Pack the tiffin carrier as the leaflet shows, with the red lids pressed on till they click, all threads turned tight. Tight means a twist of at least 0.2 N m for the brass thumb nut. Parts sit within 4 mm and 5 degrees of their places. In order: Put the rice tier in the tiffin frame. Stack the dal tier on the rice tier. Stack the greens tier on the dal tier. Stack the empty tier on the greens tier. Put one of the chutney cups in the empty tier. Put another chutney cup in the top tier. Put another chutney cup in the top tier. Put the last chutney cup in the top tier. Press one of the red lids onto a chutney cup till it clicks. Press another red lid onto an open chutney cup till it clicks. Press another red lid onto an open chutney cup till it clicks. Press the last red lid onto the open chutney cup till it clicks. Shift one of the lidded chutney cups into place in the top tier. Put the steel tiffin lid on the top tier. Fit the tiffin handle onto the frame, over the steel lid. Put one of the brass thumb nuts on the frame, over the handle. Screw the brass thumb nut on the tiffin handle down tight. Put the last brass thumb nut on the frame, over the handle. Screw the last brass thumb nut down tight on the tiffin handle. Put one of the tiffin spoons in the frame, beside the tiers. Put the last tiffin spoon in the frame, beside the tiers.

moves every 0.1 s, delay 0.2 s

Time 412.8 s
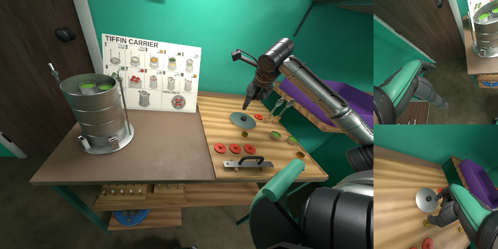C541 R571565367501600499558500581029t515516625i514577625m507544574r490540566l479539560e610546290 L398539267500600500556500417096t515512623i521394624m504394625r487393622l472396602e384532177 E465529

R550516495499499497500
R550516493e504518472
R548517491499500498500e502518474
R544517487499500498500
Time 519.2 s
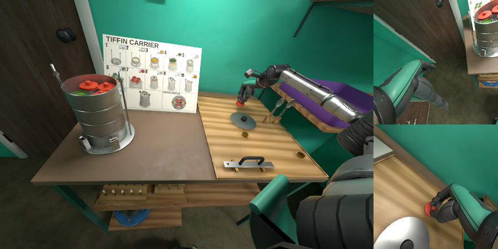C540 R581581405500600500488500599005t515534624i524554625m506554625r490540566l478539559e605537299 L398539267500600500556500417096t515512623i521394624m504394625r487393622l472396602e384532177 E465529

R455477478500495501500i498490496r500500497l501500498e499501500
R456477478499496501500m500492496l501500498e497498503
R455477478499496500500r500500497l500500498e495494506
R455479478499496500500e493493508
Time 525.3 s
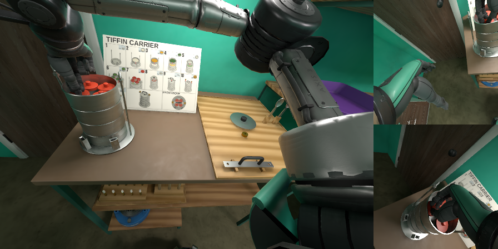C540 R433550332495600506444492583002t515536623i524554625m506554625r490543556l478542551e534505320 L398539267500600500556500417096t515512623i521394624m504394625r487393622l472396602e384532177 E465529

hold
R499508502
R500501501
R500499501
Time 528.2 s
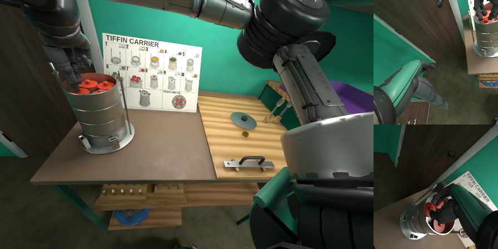C541 R433544332496600506444493583018t515530624i524564626m506563625r490541565l478539559e534503318 L398539266500600500556500417096t515512623i521394624m504394625r487393622l472396602e384532177 E465529

R536472511499504500500e530492499
R547486514499504499500e540501503
R551494517499504499500e544504502
R552500517499504499500
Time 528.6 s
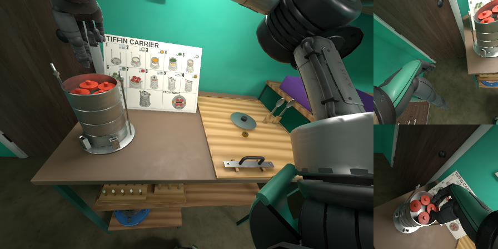C541 R445531336496600505449494586018t515530624i524564626m506563625r490540566l478539560e542499317 L398539267500600500556500417096t515512623i521394624m504394625r487393622l472396602e384532177 E465529

R551503516499505499500
R551506515500505500500
R551508515500504500500
R551509516499504499500e542518492
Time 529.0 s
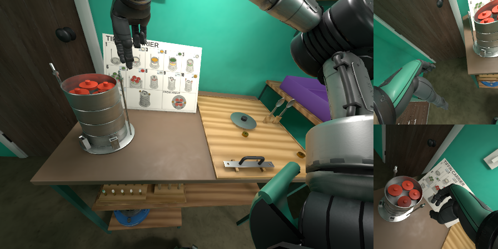C541 R467531343497600504455495589018t515530624i524564626m506563625r490540566l478539560e561503318 L398539267500600500556500417096t515512623i521394624m504394625r487393622l472396602e384532177 E465529

R550510516499505499500
R549511516499505499500
R549513516499504499500
R549514516499504499500
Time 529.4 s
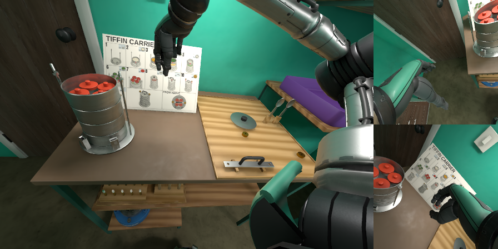C541 R491536350497600504461496592018t515530624i524564626m506563625r490540566l478539560e584514314 L398539267500600500556500417096t515512623i521394624m504394625r487393622l472396602e384532177 E465529

R549515515499505499500
R549515515500505499500
R549515515500504499500
R549516516500504500500
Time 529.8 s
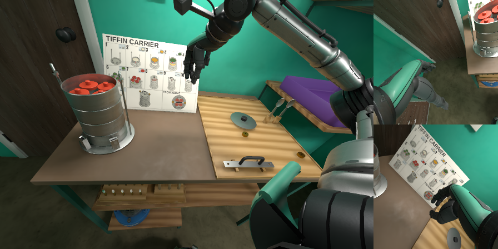C541 R513543357498600503468497595018t515530624i524564626m506563625r490540566l478539560e597526306 L398539267500600500556500417096t515512623i521394624m504394625r487393622l472396602e384532177 E465529

R548517515499505500500
R548518515499505499500
R547519515499504499500e513523478
R547519515500504499500e512524479
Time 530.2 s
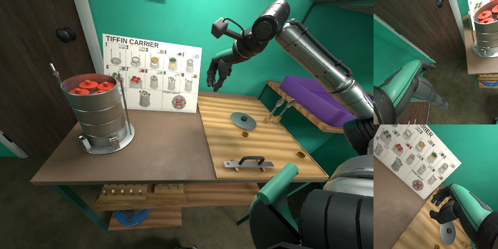C541 R531549363498600502473498596018t515530624i524564626m506563625r490540566l478539560e605535299 L398539267500600500556500417096t515512623i521394624m504394625r487393622l472396602e384532177 E465529

R547519515500505500500
R547521515500505500500
R547523515500505499500
R546524515500505499500
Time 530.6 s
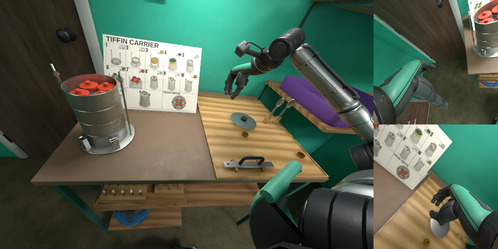C541 R552558370499600501480499598018t515530624i524564626m506563625r490540566l478539560e610544290 L398539267500600500556500417096t515512623i521394624m504394625r487393622l472396602e384532177 E465529

R545525514499504500500e504512486
R543527513499504500500e503513487
R539530513500505499500e502511489
R531530510500504499500
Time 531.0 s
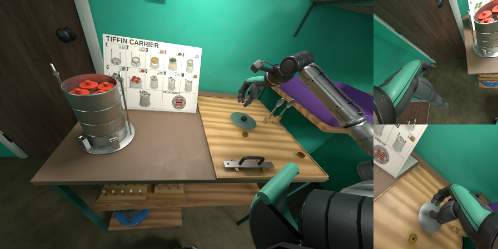C541 R572569376499600500486500599018t515530624i524564626m506563625r490540566l478539560e613549282 L398539267500600500556500417096t515512623i521394624m504394625r487393622l472396602e384532177 E465529

R520527506500503500500
R510521502
R503512501
R500504500
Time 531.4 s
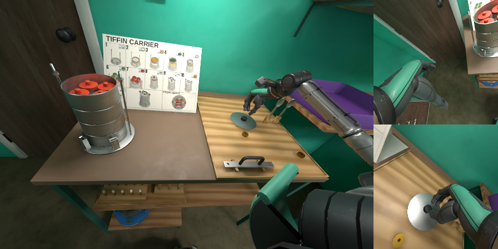C541 R583582379499600499491501600018t515530624i524564626m506563625r490540566l478539560e614553278 L398539267500600500556500417096t515512623i521394624m504394625r487393622l472396602e384532177 E465529

hold
R500500500
R500500500
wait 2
R488493496500501500500t500501501i500499500m500499500
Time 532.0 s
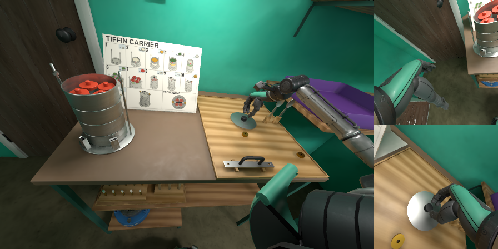C541 R584584380499600500491500600018t515530624i524564626m506563625r490540566l478539560e614553277 L398539267500600500556500417096t515512623i521394624m504394625r487393622l472396602e384532177 E465529

R475486492500503500500t501504499i500497499m500498499r500500499
R464479488500504499500t500501500i500499500m500499500r501500500e498497508
R459476486500504499500
R456476485500504500500
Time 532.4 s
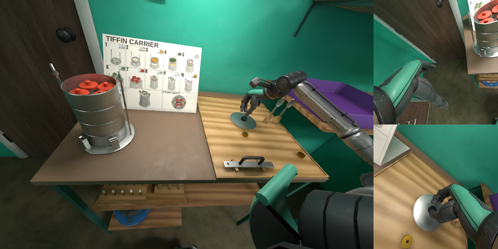C541 R574579377500600500495500600014t515533624i524562625m506562625r490540566l478539560e614552279 L398539267500600500556500417096t515512623i521394624m504394625r487393622l472396602e384532177 E465529

R455476485499504500500
R455476485499504500500r499500500
R455476485500504500500
R455477485500504500500
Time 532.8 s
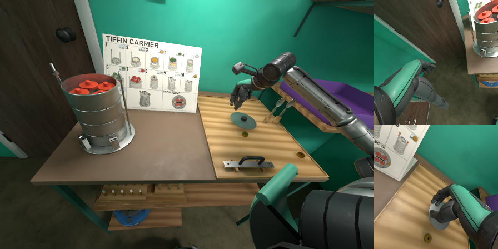C541 R558569371500600500500500600016t515531624i524563626m506562625r491540566l478539560e613548284 L398539267500600500556500417096t515512623i521394624m504394625r487393622l472396602e384532177 E465529

R455477485499504500500
R455477485499504500500
R454477485500504501500
R454478485500504500500
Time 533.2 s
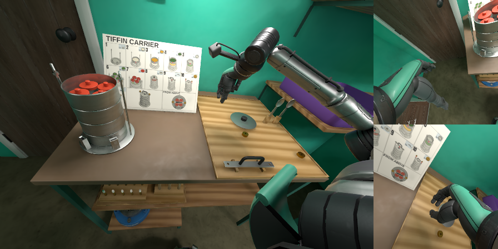C541 R536558364500600500507500600016t515531624i524563626m506562625r490540566l478539560e605536299 L398539267500600500556500417096t515512623i521394624m504394625r487393622l472396602e384532177 E465529

R455478485499504500500e470467525
R454478485499504500500e467464523
R455477485500505500500e463464520
R454479484500504500500
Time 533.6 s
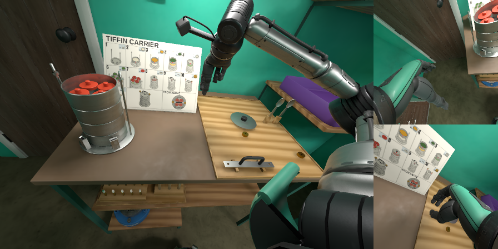C541 R516548357500600500514500599016t515531624i524563626m506562625r490540566l478539560e592522310 L398539267500600500556500417096t515512623i521394624m504394625r487393622l472396602e384532177 E465529

R453480484500504500500
R453481485500504500500
R453481485500504500500e453472507
R453481484500504501500
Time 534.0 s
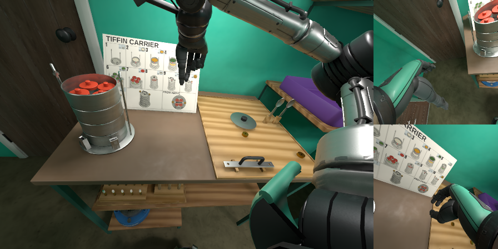C541 R498541351500600500520500598016t515531624i524563626m506562625r490540566l478539560e579512315 L398539267500600500556500417096t515512623i521394624m504394625r487393622l472396602e384532177 E465529

R453482484500505501500
R452485484500504500500e450474493
R451487484500504500500e450474488
R451489483500504501500e450478485
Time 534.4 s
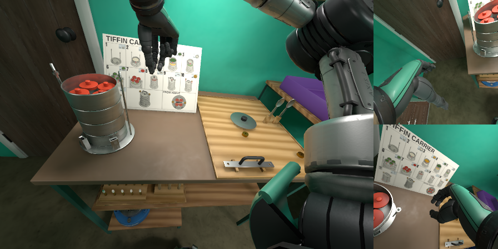C541 R477533344500600500526500596016t515531624i524563626m506562625r490540566l478539560e558501318 L398539267500600500556500417096t515512623i521394624m504394625r487393622l472396602e384532177 E465529

R451494483500504501500e449484483
R454502485500504500500e452493484
R459512487500504500500e457503489
R473520491500503501500e473507496
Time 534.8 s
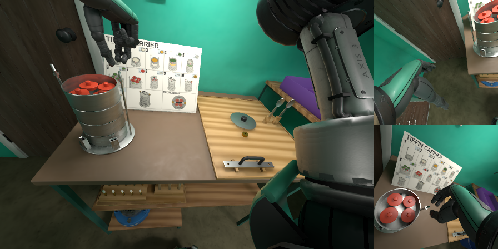C541 R456529337500600500532500595016t515531624i524563626m506562625r490540566l478539560e536492311 L398539267500600500556500417096t515512623i521394624m504394625r487393622l472396602e384532177 E465529

R488522495
R498516498
R501507500500501500500
hold
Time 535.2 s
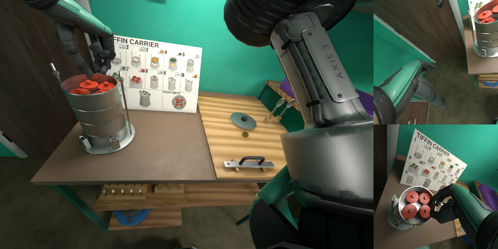C541 R446538334500600499535501593016t515531624i524563626m506562625r490540566l478539560e523493309 L398539267500600500556500417096t515512623i521394624m504394625r487393622l472396602e384532177 E465529

R500500500500500500500
R500500500
hold
hold
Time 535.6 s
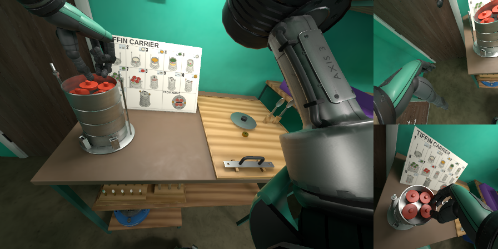C541 R446539334500600499536501593016t515531624i524563626m506562625r490540566l478539560e523494309 L398539267500600500556500417096t515512623i521394624m504394625r487393622l472396602e384532177 E465529

R500510497
R501520495
R501523497
R501519499
R500512500
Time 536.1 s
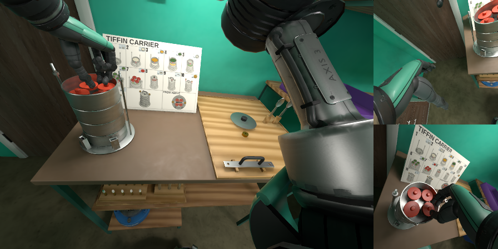C541 R446544333500600500536500593016t515531624i524563626m506562625r490540566l478539560e523496310 L398539267500600500556500417096t515512623i521394624m504394625r487393622l472396602e384532177 E465529

R500505500
R500502499
hold
hold
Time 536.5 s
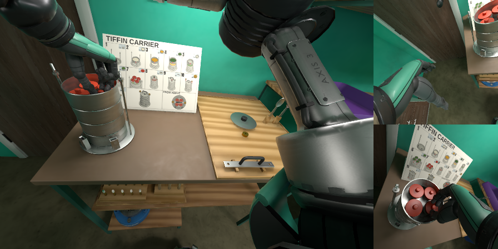C541 R446549333500600500536500593016t515531624i524563626m506562625r490540566l478539560e523498312 L398539267500600500556500417096t515512623i521394624m504394625r487393622l472396602e384532177 E465529

hold
Rt500505500i500494500m500495500
hold
Ri500493500m500495500
Rt500504500i500493500m500495500
Rt500499500i500493500m500494500
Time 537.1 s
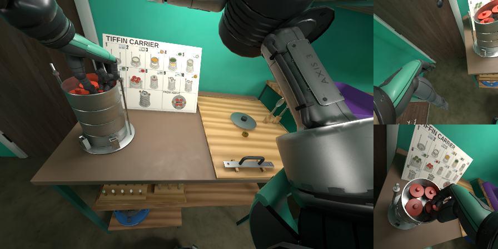C541 R446549333500600499536501593009t515534624i524559626m506559626r490540566l478539560e523498312 L398539267500600500556500417096t515512623i521394624m504394625r487393622l472396602e384532177 E465529

Rt501503499i499498499m500498499
Rt501508498i499497498m500498498r500500498l501500498
Rt502514495i499497497m500497497r500500497
R501500500t501509497i499498498m500498498l501500497
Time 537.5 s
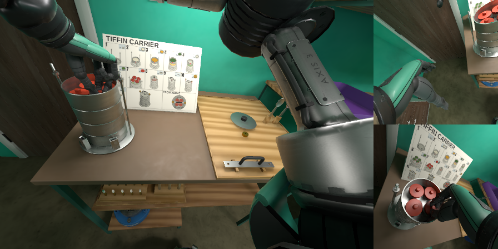C541 R446549333500600500536501593005t515534625i524554626m506556626r490540566l478539560e523498312 L398539267500600500556500417096t515512623i521394624m504394625r487393622l472396602e384532177 E465529

Ri499497498m500497498r500500497
Rt500506498r500500497l501500498
Ri499495499l500500498
Rr500500497l500500498
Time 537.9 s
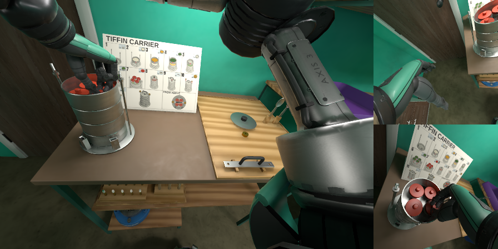C541 R446549333500600500536501593004t515537624i524556625m506557625r490540563l479540557e523498312 L398539267500600500556500417096t515512623i521394624m504394625r487393622l472396602e384532177 E465529

hold
Rr500501497l500501498
hold
R500499499
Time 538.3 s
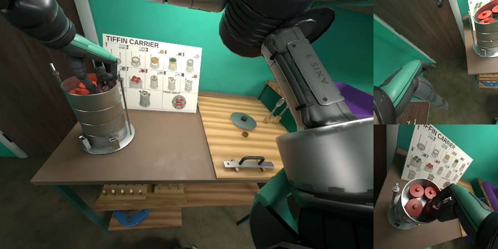C541 R446549333500600500536501593004t515537624i524555626m506557625r490540560l479540554e523498312 L398539267500600500556500417096t515512623i521394624m504394625r487393622l472396602e384532177 E465529

R499498499t501507498r500501498l500501498
R497498498
R497500497
Rt501506498r500501499
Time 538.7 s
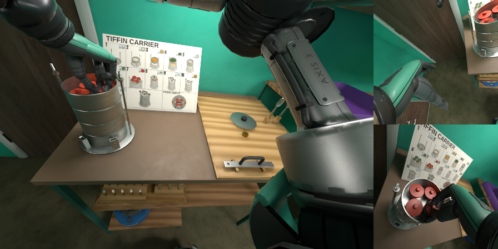C541 R446549333500600500536501593004t515537624i524555626m506557625r490541557l478541552e523498312 L398539267500600500556500417096t515512623i521394624m504394625r487393622l472396602e384532177 E465529

hold
hold
hold
R500498499
R499498498
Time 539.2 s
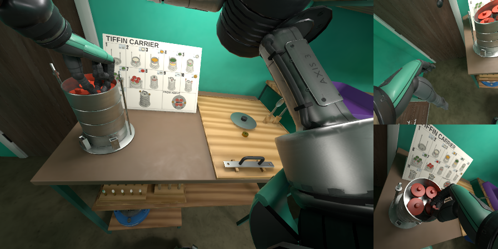C541 R445549332500600499536501593004t515536624i524555626m506557625r490542556l478541551e522498311 L398539267500600500556500417096t515512623i521394624m504394625r487393622l472396602e384532177 E465529

R498499498e498497497
hold
R499500499
hold
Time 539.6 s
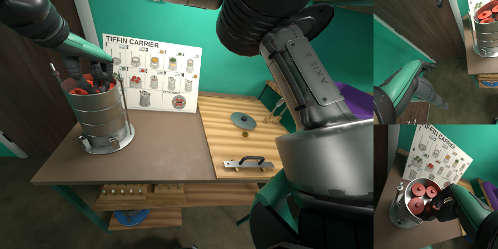C541 R445549331500600500536500593004t515536624i524555626m506557625r490542556l478541551e521497311 L398539267500600500556500417096t515512623i521394624m504394625r487393622l472396602e384532177 E465529

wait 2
Rt500503499i499498499m500498499
Rt500499500i500499500m500499500
Ri500501500m500501500
Rt500499500i500502500m500502500
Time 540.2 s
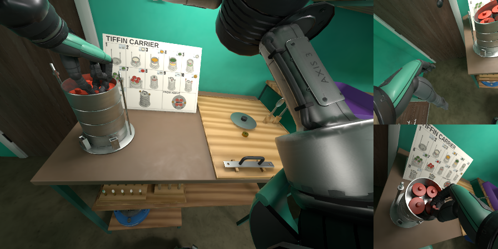C541 R444549331500600500536501593004t515536624i524555626m506557625r490542556l478541551e521497311 L398539267500600500556500417096t515512623i521394624m504394625r487393622l472396602e384532177 E465529

Rt500498500i500503500m500503500
Rt500497500i500503500m500503500
Rt500496500i500507500m500504500r500500503l500499501
Rr500499504l501498505
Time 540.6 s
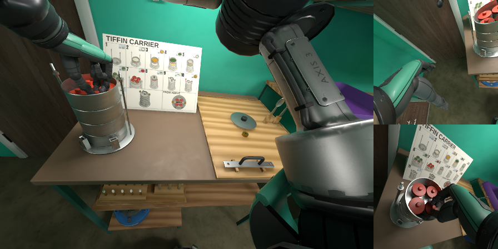C541 R445549331500600499536501593008t515534624i524557626m506559625r490542556l478541551e521497311 L398539267500600500556500417096t515512623i521394624m504394625r487393622l472396602e384532177 E465529

Rr500497505l500499504
Rm500501500r500499506l500499503
Rm500501500l500500502
Rr500501503
